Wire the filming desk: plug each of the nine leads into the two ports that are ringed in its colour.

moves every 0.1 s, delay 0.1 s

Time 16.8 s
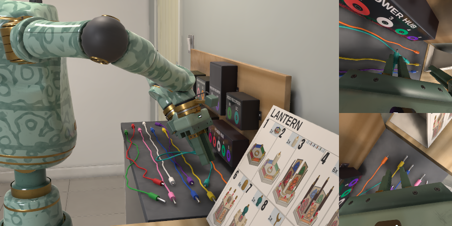C512 R526586502536591479450500414023e469507458 L524593544550577461515447416013e468525628

hold
hold
hold
L504499500
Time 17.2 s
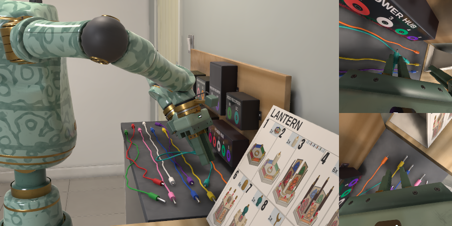C512 R526586502536591479449500414023e469507458 L524593544550577461515447416013e468525628

L508499500500501500500
L511499501
L513499502
L513499502499500499500
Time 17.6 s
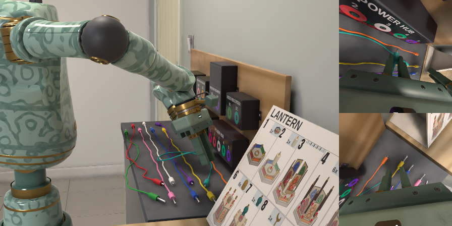C512 R526586502536591479449500414023e469507458 L527593545550577460515447416013e468525626

L512499503
L511499503
L511499503
L511499503
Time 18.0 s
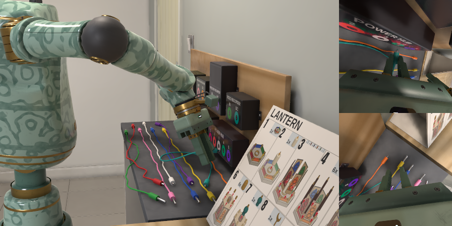C512 R526586502536591479449500414023e469507458 L533593546550576459514446417013e467526625

L511499503500500499500
L510499503
L510499503
L511498504
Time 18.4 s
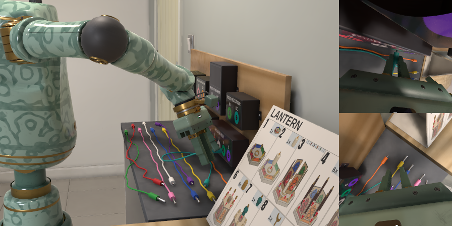C512 R526586502536591479449500414023e469507458 L536593546550577459514446417013e467527623

L511498505501499498500
L510498505
hold
hold
L503498502
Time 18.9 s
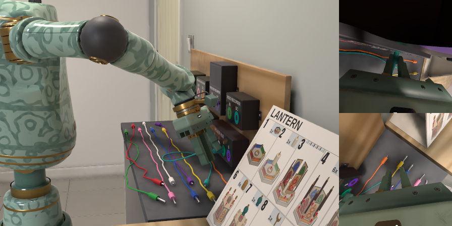C512 R526586502537591479449500414023e469507458 L537593547549577459514447416013e467527622

L499499500500499499500
L498499500
hold
hold
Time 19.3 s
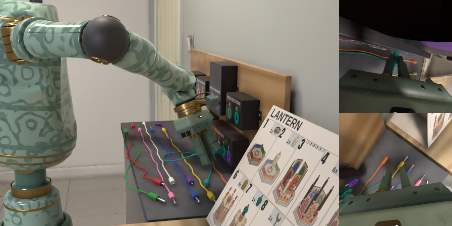C512 R526586502536591479450500414023e469507458 L537593546550576460514447416013e467527622

L499499500500500500510
hold
hold
hold
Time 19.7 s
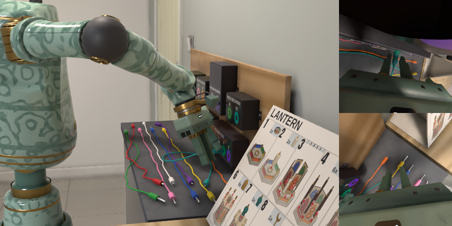C512 R526586502536591479450500414023e469507458 L537593546550576460514447417023e467527622

R499500500 L499499501
R497502500 L495494503
R496504500 L491488507500499500500
R497508500 L485482515501497501500
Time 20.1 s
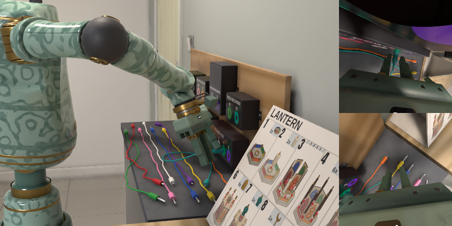C512 R526587502536591479449500414023e469508458 L536591547550576460514447417023e467526624

R501512500 L479480523502495501500
R509513502500499500500 L476489538504488502500
R517512504 L475500552507481502500
R521510504 L475505559508476503500
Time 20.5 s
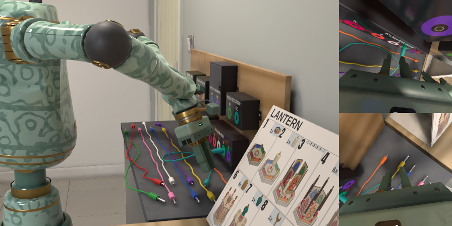C512 R528592502536591479450500413023e471510459 L527586559554579470526450417023e468517635

R522507504 L475505560508475504500
R523505504500499499500 L474505560508475505500
R523504504 L474506560508476506500
R518505503500501500500 L474506560507476506500
